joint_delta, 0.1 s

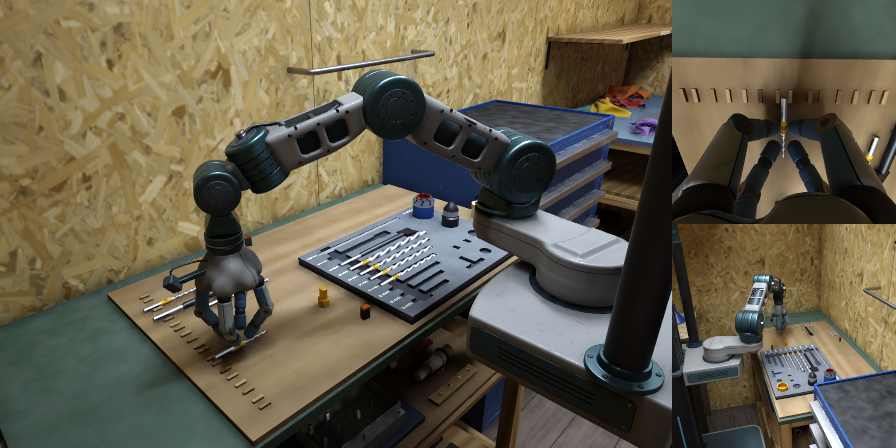R joints 11 -74 54 64 0 62 107, 458 412 51, 0 0 -100, 71 -70 0, 21, tips 0 -20 158, 21 0 158, 0 20 157, -20 0 157. Torso joints 579. Base. Camera -178 757 567, 67 -62 -42, -69 -73 -3

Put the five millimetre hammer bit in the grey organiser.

R494505506496500498506501t500500500i500500500m500500500r500500500 B500500500
